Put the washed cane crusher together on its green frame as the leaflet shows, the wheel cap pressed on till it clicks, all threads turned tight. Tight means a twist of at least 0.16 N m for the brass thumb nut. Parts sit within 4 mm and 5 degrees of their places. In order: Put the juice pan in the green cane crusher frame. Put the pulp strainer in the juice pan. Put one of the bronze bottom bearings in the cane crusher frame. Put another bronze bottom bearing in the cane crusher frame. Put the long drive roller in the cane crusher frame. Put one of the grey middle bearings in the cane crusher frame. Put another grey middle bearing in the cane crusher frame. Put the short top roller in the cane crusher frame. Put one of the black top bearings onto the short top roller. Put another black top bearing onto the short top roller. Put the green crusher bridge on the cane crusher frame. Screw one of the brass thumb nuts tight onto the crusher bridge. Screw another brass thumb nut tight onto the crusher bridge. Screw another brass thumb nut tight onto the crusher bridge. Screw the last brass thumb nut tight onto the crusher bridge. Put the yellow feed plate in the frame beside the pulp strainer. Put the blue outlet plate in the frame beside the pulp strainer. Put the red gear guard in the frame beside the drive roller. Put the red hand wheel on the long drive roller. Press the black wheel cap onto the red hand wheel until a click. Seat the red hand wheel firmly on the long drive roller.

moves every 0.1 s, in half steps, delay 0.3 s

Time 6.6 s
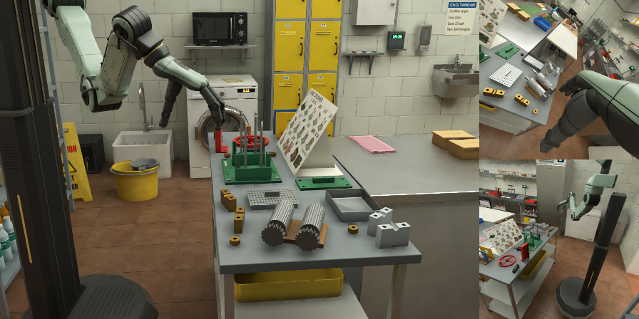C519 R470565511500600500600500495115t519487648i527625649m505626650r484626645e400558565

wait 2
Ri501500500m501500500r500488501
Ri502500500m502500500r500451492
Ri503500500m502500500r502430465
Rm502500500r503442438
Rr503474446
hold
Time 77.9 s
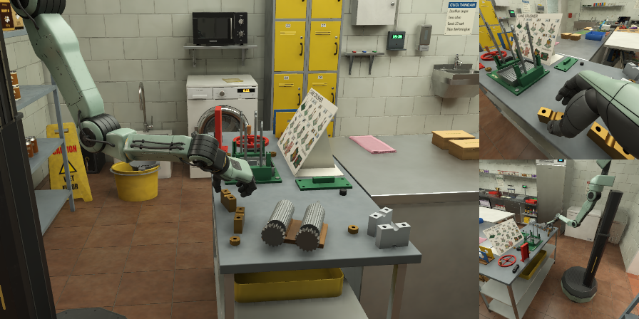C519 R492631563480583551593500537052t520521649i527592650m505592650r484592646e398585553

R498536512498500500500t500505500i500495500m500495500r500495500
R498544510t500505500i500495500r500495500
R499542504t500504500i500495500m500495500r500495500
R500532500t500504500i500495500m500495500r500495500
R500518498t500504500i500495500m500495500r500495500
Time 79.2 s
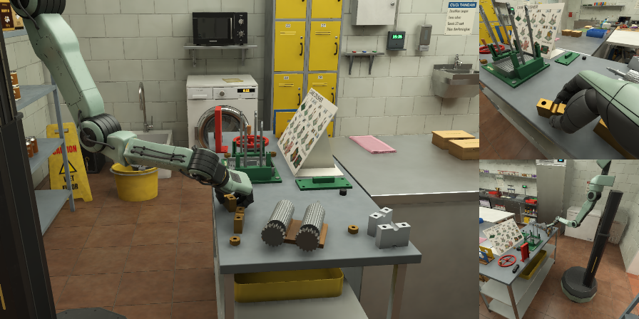C519 R492642565480584551593500537024t520533649i527576650m505577650r484577645e398585553

R498504500t502519494i500489496m500496498r500498499
Rt502526491i500486495m500494497r500497499
Rr500497499
Rt502525492i499485495m500493497
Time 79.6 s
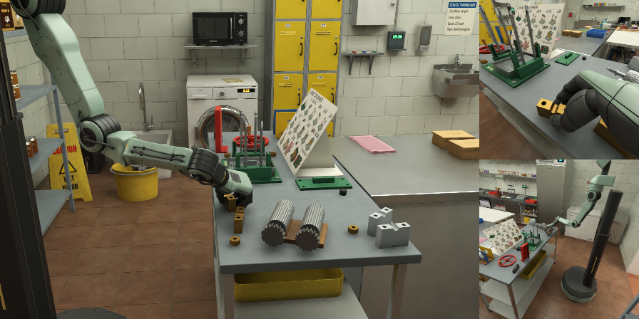C519 R492642565480584551593500537019t520535648i527574650m505574650r484574645e398585553

hold
hold
R500486500
R498468502
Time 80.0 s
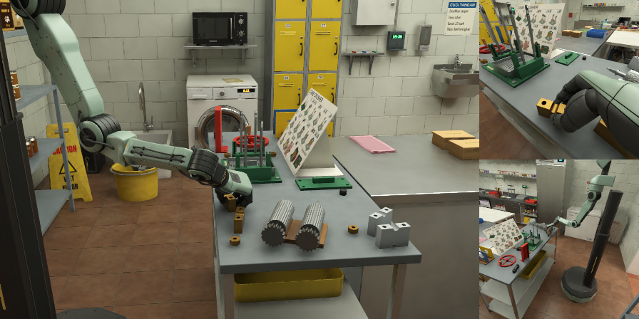C519 R492642565480584551593499537018t520536648i527573650m505574649r484573645e398585553

R497444506500506500500
R494428513500514500500
R485426530500520500500
R478436543502526500500
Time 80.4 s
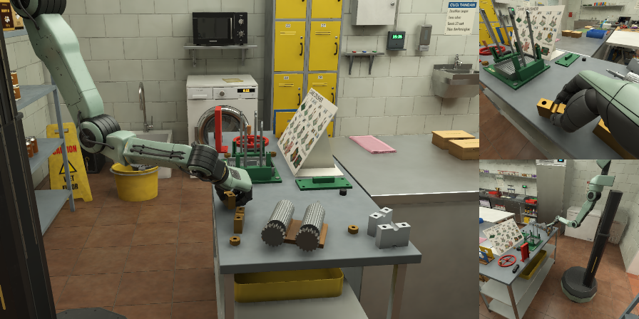C519 R491638565480584551593500536018t520536648i527574650m505574649r484573645e397585554

R475444553502530500500
R476446557500532500500
R476448559500534500500
R478450557502536500500
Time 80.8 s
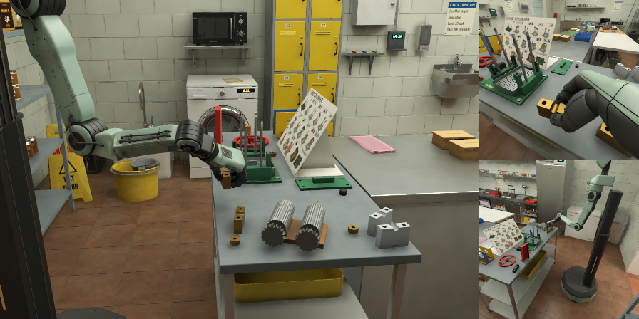C519 R488624572490584553598500519018t520536648i527574650m505574649r484573645e387589559

R482454556502536500500
R486456557502536500500
R488458557502536498500
R493458556502536498500
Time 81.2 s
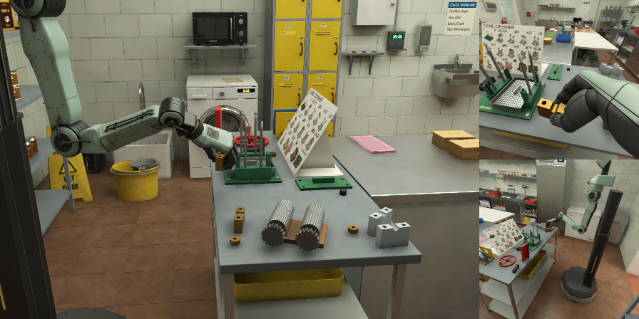C519 R484612587506585553599500489018t520536648i527574650m505574649r484573645e369593568

R497460556502534500500
R500462557500534500500
R505464556500536500500
R507464556502536500500
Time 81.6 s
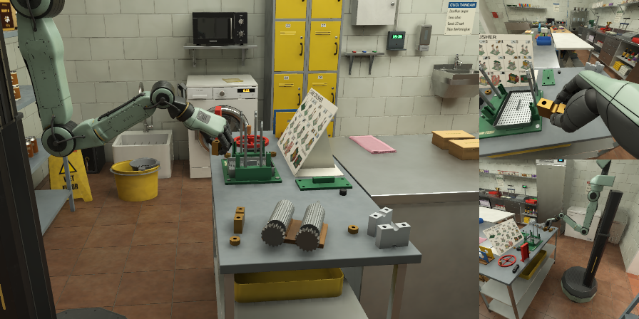C519 R483604599521584550593500462018t520536648i527574650m505574649r484573645e363593570

R511464557502536498500
R515468557500536500500
R516468560500536500500
R520468560502536500500
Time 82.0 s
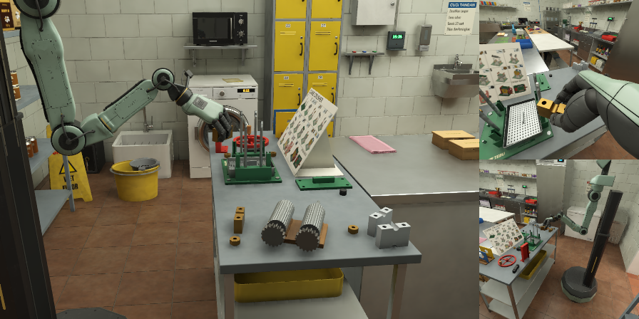C519 R484597610532584543581499441018t520536648i527574650m505574649r484573645e367593572

R522470561502534500500
R524470563500534500500
R525470565500536500500
R527470567500536500500
